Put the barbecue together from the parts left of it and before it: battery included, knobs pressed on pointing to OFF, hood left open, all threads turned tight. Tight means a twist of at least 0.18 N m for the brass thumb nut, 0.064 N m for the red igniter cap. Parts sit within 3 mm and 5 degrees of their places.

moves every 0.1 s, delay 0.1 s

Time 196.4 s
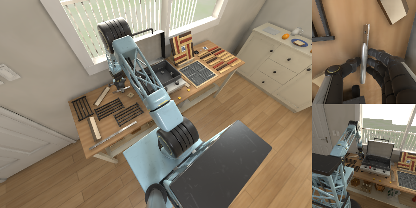C558 R412733439488597523457474587016t500480676i530519678m500519678r470518678e453567373

R500500499t500499500i500501500m500501500r500501500
R500500500
Rt500498500i500501500m500501500r500501500
R500499500t500498500i500501500m500501500r500501500
Rt500496500i500503500m500503500r500503500
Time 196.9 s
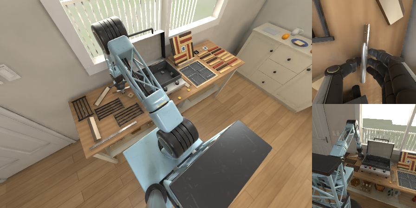C558 R412733439487595528458469585018t500479676i530520678m500520678r470520678e452567372

Rt500492500i500507500m500507500r500507500
Rt500492500i500507500m500508500r500508500
Rt500492500
Rt500493501
R500501501497500499500t500494501m500501500
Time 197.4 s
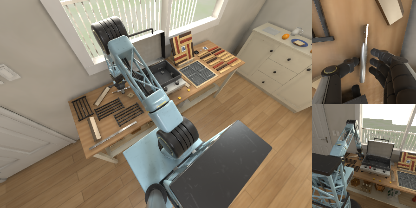C558 R412733439487595528458469585033t500472675i530528678m500528678r470528678e452566371

R499501502493500497500t500494501
R499502503487500494500
R498501504483500491500t500495501
R498501506481500490500
R498500506480500490500t500501500
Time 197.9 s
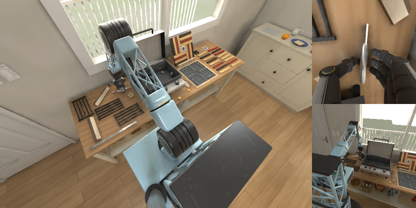C558 R412733440497600508456491589039t500466676i530528678m500529678r470528678e457574380

R498500505480500491500t500503500
R498501505481500491500
R498502504485500493500
R499502502489500495500
R500502500493500497500t500503500i500496500m500496500r500497500
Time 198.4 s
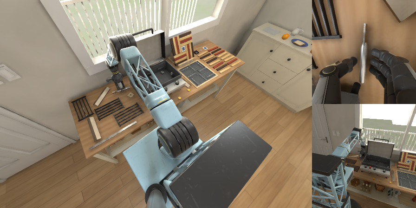C558 R411733441512597477457526587036t500469676i530528678m500528678r470528678e457593388

R500504499t500507500i500492500m500493500r500494500
Rt500510500i500490500m500490500r500491500
Rt500511500i500495500m500496500r500491501
Rt500505500i500495500m500496500r500497501
Rt500501500i500499500m500496501r500497501
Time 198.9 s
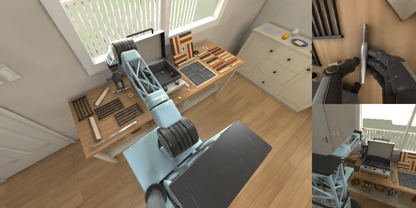C558 R411734441513595473458531585018t500478676i530519678m500519678r470518678e456595389

Rt500503499i500498499m500499500r500500499
Rt500506498i500497499m500499499r500499499
Rm500500499r500500499
R500500499503500501500t500507498m500498500r500498500
R500499498508500504500i500496499
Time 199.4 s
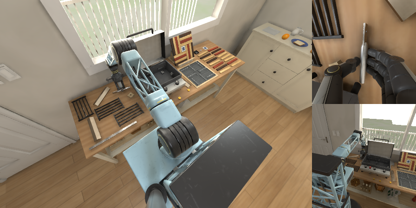C558 R411734441513596474458530586017t500478676i530518678m500518678r470518678e456594388

R500498497513500506500
R500498495515500508500
R500498495517500509500
R501499495517500509500
R500500495517500508500
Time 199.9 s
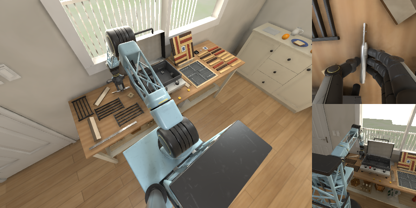C558 R411733440500600500456500590016t500479676i530518678m500518679r470518678e457576381

R500501495517501508500
R501502495517501508500
R501503496515500508500
R501502497510500505500t500503499i500498499m500499499r500498499
R500501499505500502500t500499500i500499500m500499500r500499500
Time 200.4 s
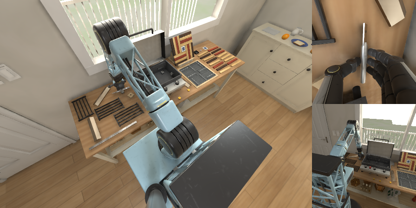C558 R411733438487596526458470586016t500480676i530518678m500519679r470519678e451567372

R500500500i500501500m500501500r500501500
R500500500t500498500
R500500500t500498500i500502500m500502500r500502500
Rt500497500i500502500m500502500
Rt500493501i500505500m500505500r500505500
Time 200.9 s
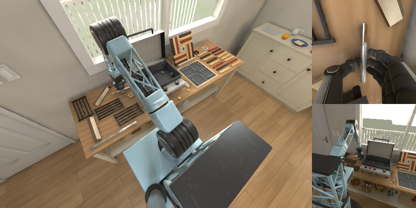C558 R412733438487595528458469585019t500478676i530520678m500520679r470520678e451566371

Rt500489501i500508500m500508500r500508500
Rt500488501i500508500
Rt500488500
R500501500498500500500t500489501
R500502501495500498500t500491501
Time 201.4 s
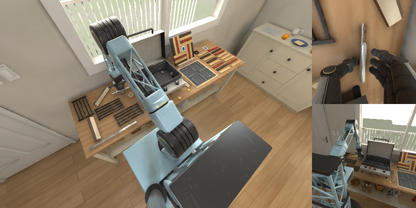C558 R411732438487595527458470586036t500469675i530528678m500528679r470528678e451566371

R500502502490500495500t500492501
R499502503485500492500t500494501
R498502505481500491500
R498501506480500490500t500499501
R498500506480500490500t500505500
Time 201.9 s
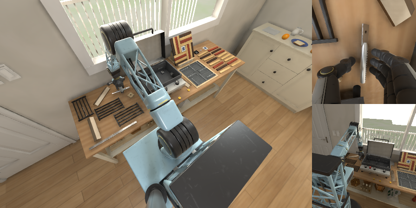C558 R411733439500600501456500590043t500463676i530529678m500528679r470528678e456576380

R498500505481500491500t500506500
R498501504482500492500
R499502503486500494500t500503500
R499502501491500496500t500502500i500498500m500497500r500497500
R500503499495500498500t500505500i500494500m500494500r500494500
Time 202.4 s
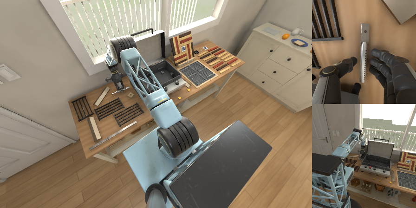C558 R410733440513596474458529586036t500468676i530528678m500527678r470527678e456594388

R501504498t500508500i500491500m500491500r500491500
Rt500511500i500490500m500495500r500495500
Rt500506500i500495500m500495500r500495500
Rt500506500i500495500m500496500r500496500
Rt500502499i500499500m500499500r500501500
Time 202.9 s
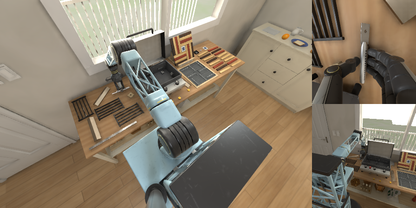C558 R410734440513595472458531585017t500478676i530518678m500518678r470518678e456595388

R500501500t500505498i500498499r500500499
Rm500499499
R500501500501500500500t500506498i500497499m500498499r500498500
R500500499506500503500
R500498497511500505500e506469493
R500497496514500507500
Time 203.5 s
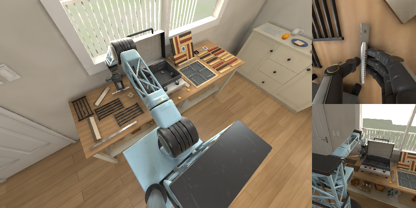C558 R411734440511597477458525587016t500479676i530517678m500518678r470518678e457589387

R500498495516500508500
R500498495517500509500
R500499494518500509500
R501500495518500509500
R501501495517500508500
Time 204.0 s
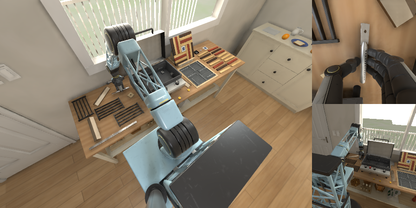C558 R410733438497600507456492590016t500479676i530517678m500518678r470518678e456571378

R501502496515500507500
R501503497513500506500t500504499i500498499
R501501498508500504500t500501500i500499500m500499500r500499500
R500500499t500499500i500501500m500501500r500501500
R500500500
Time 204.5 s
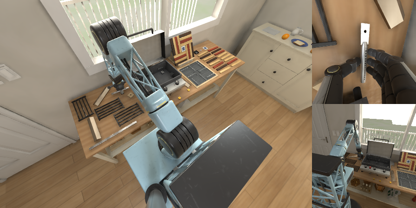C558 R411733437486595528458469585016t500479676i530518678m500518678r470519678e451566371

R500500500t500498500i500501500m500501500r500501500
Rt500498500i500501500m500501500r500501500
Rt500495500i500503500m500503500r500503500
Rt500491500i500508500m500507500r500507500
R500500500t500488500i500509500m500508500r500508500
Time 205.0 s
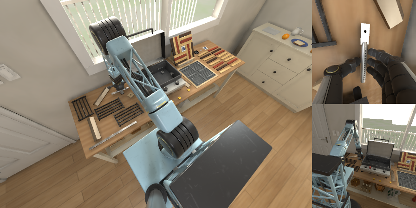C558 R411733437486595528458469585021t500477675i530520678m500521678r470521678e450566370

Rt500494501i500501500m500501500r500501500
R501500501498500499500t500492501i500502500m500502500r500501500
R501500502494500497500t500490501i500503500m500504500r500503500
R502500503490500495500t500490501
R503499505487500494500t500492501
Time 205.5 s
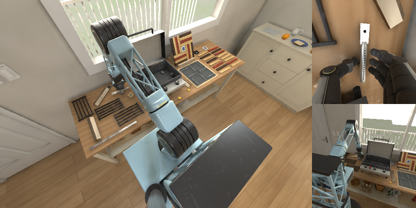C558 R411732437489597523457475587037t500467675i530527678m500527678r470527678e454567374

R503498506486500494500
R502497506486500494500t500503500
R502498504488500494500t500506500
R501498503491500496500
R501499502495500498500
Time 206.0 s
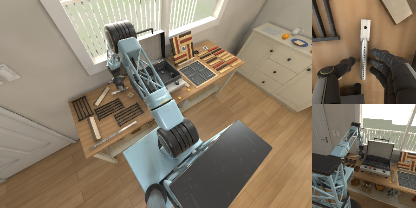C558 R412732439500600500456500590041t500466676i530529678m500530678r470529678e460575382

hold
hold
hold
R499503499t500501500i500499500r500499500
R499507498500499499500
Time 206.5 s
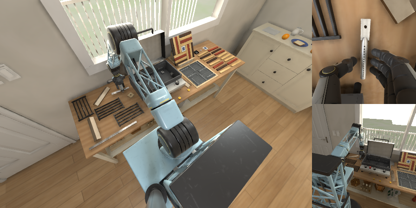C558 R412732439501600497456503590039t500468676i530529678m500530678r470529678e460576383

R498509498t500503499i500498499m500498500r500498499
R499508499t500501500i500498500m500499500r500498500
Rt500501500i500499500r500499500
Rt500504499i500498500m500499500r500498500
Rt500508498i500496499m500497499r500496499
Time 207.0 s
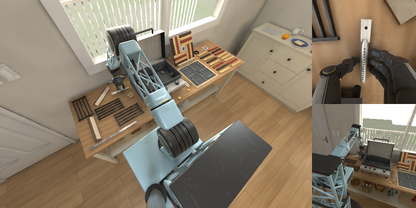C558 R412734439502600497455503589036t500470676i530527678m500528678r470527678e458578383

hold
Rt500507498i500496499m500496499r500496499
Rt500505499i500496500m500496500r500496500
Rt500504499i500496500
Rt500504500m500497500r500497500
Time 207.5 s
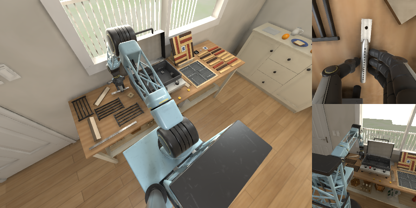C558 R412735439502600497455503589022t500478673i530522677m500524677r470522677e458578383

Ri500496500m500497500r500496500
Rt500504499i500496499
Rt500505499i500495499m500497500r500495499
hold
hold
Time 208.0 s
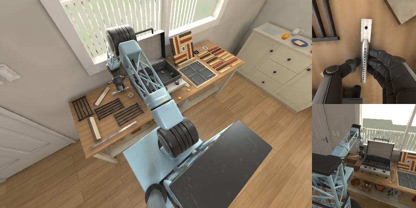C558 R412735439502600497455503589019t500479674i530521677m500521677r470521677e458578383

R500499500t500506498
R500495500m500497499
R500490500
R501485500
R501479500
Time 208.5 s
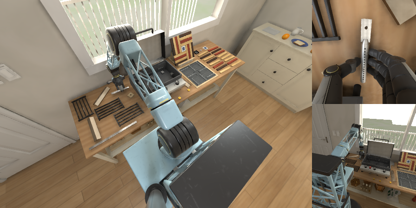C558 R412732439502600497455504589018t500479674i530520678m500521677r470521677e459575382

R500474500
R500474500
R500478500
R500488500
hold
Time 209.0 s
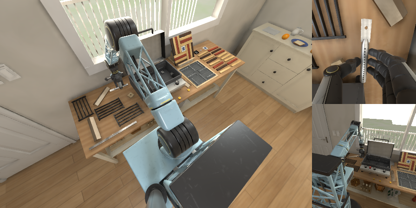C558 R412720439502600497456503589018t500479674i530520678m500521677r470520677e461568379

hold
hold
R500499500
R500492500
R500478500
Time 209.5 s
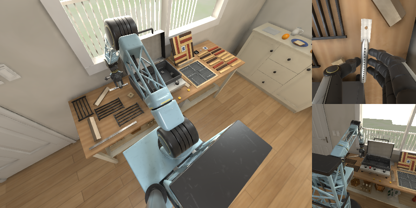C558 R412719439502600497455504589018t500479674i530520678m500521677r470520677e462567379

R500463500
R500451499
R500445500
R500443500
R501443500
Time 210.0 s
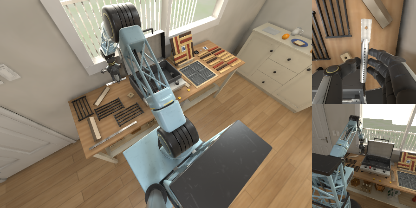C558 R412694439502600497456503590018t500479674i530520678m500521677r470520677e467552371

R502444500
R507444498500501500500
R514446496500503500500
R523451493500506500500
R533458491500508500500
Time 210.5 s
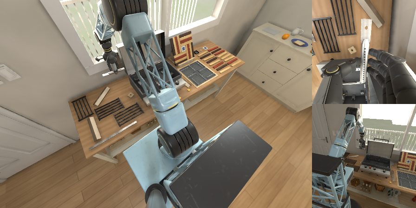C558 R417666437501600498460502591018t500479674i530520678m500521677r470520677e476536360

R542467489501510499500
R549477487501512499500
R552488485501513500500
R554495485501513500500
R555498484501513499500e526481480
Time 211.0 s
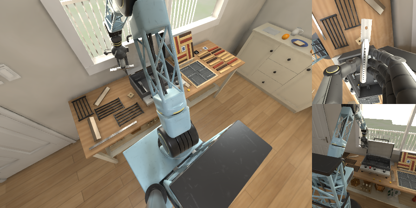C558 R443655429500600500480500598018t500479674i530520678m500521677r470520677e489521346

R555499484501513499500e525483481
R554500485501513500500e522484480
R555500486501513500500
R555499488501514499500t500507498m500498500
R556499491501515499500
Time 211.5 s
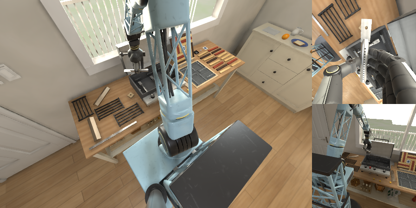C558 R472655421501600503505497600018t500479674i530520678m500521677r470520677e501513335

R556500498502516499500
R555500506502518499500
R553500516502519499500
R549500525501520499500
R545500532502520498500
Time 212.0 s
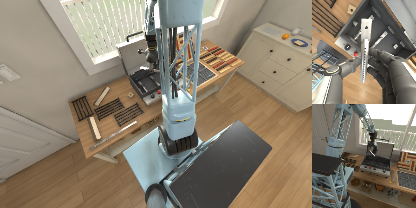C558 R500655426503600506537494593018t500480675i530521678m500521678r470521677e507512335

R540500538502519498500
R535499543502519498500
R531500547502519498500
R528502549502518498500
R528503548503518498500
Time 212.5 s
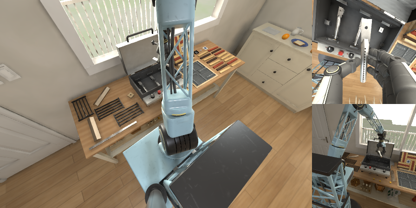C558 R519655449508599506566490574018t500480675i530521678m500521678r470521677e507520350

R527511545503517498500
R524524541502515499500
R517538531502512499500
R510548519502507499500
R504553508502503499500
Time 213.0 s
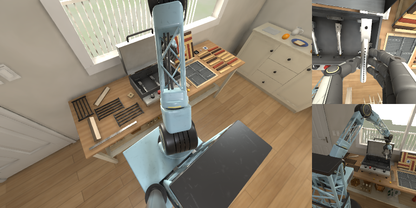C558 R530670467512599506582487555018t500480675i530521678m500521678r470521677e505535370

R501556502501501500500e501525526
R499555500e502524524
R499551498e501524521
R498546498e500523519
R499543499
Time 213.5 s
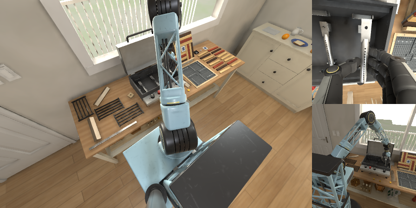C558 R530698468512599506583486554018t500480675i530521678m500521678r470521677e506549382

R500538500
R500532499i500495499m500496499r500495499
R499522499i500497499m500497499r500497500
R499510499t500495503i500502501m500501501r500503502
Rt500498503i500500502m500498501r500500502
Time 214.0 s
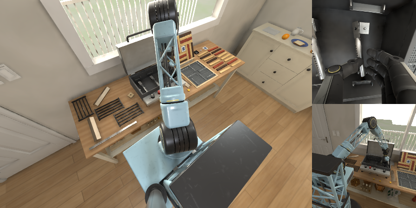C558 R530712468512599507583486555010t500485673i530516676m500518677r470516677e505557388

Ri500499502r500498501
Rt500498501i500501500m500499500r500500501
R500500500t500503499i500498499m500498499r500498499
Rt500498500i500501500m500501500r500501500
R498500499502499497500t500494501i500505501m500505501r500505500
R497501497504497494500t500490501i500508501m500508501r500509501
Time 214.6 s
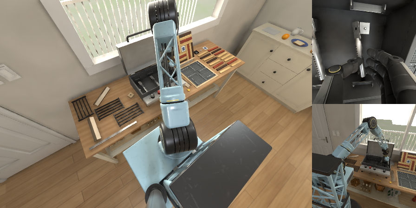C558 R530712468512599507583486555011t500483675i530516678m500516678r470516678e504557388

R495502496505496492500t500489500i500510500m500510500r500510500
R495502495506496491500t500492500
R495503495506495490500
R494503495506495490500r500502500
R495502495506495491500
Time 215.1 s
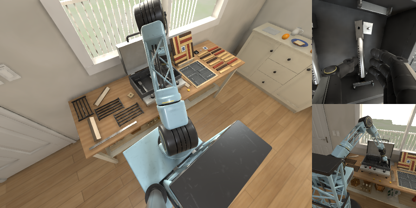C558 R528713466526595518575469559033t500471676i530527678m500527678r470527678e486558384

R495502496506496491500
R496502496506496491500
R496503497505497492500
R499504499503498495500
R503507501
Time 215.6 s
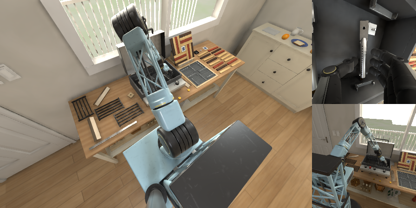C558 R526714465537588529565453560034t500471676i530527678m500527678r470527678e468563380

R504508503
R504509503
R503509502
R503508502t500502500i500499500m500499500r500498500
R501506501t500504500i500495500m500496500r500495500
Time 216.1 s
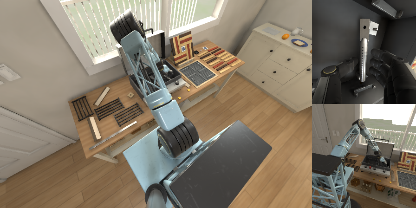C558 R528718466538588530564452560032t500472675i530527678m500527678r470527678e469567383

R500505500t500506501i500492500m500492500r500492500
Rt500507501i500489500m500490500r500490500
Rt500498501i500497500m500497500r500499500
Rt500500499m500501499r500499498
Rt500505498i500498498m500499499r500497498
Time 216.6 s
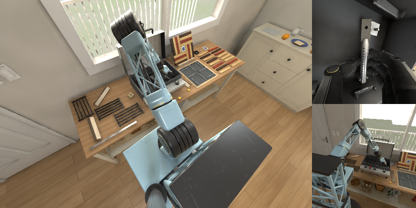C558 R528719466538588530564452560020t500478675i530521679m500522679r470522679e469567383

Rt500508497i500496497m500497498r500495498
R501499500500499500500
R501495501500497502500t500508497i500494498m500495498r500494498
R502492501499498506500t500508498m500495499
R503490501498500509500m500496499r500495499
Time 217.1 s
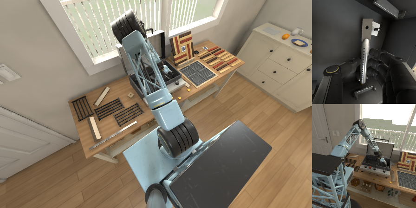C558 R528718466535589530564454562019t500479674i530522678m500521677r470520677e475563383

R503491502497502512500t500509497r500496499
R503491503495504513500
R505491504493505514500e561484506
R505492505492506515500
R505495504491506515500
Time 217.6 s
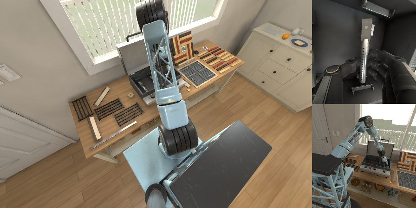C558 R529714467517596521576473560019t500479675i530521677m500521677r470520678e502555387

R506496504491506514500
R505498503493505511500
R503499503496504507500
R500499501498502504500
R499499500
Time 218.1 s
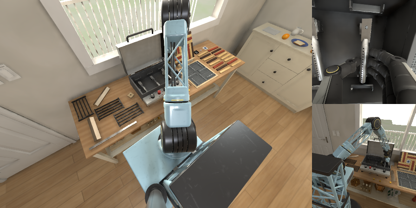C558 R531714468501600509584494554019t500479675i530521677m500521677r470520678e519556389

hold
hold
hold
R501501499497499502500
R500502499494498504500
